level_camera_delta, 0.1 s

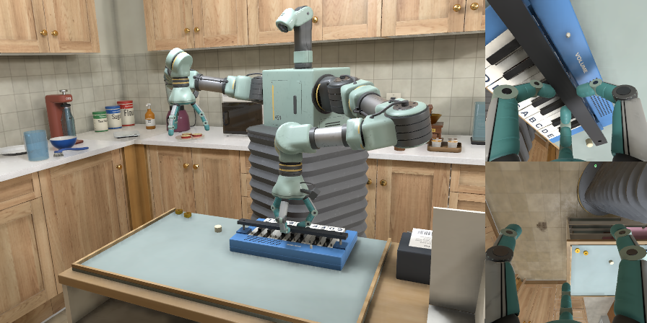R -222 228 1512, 0 100 0, 55 0 -83, 142, tips 0 -82 147, 71 41 147, -71 41 147. L 107 436 1034, -3 100 -6, -43 -7 -90, 35, tips 0 26 133, 22 -13 132, -22 -13 132. Base. Camera 505, -1 23 97, 100 4 0

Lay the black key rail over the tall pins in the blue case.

R500500500 L501502500500499499496t500497499i499502499m501502499 B500500500
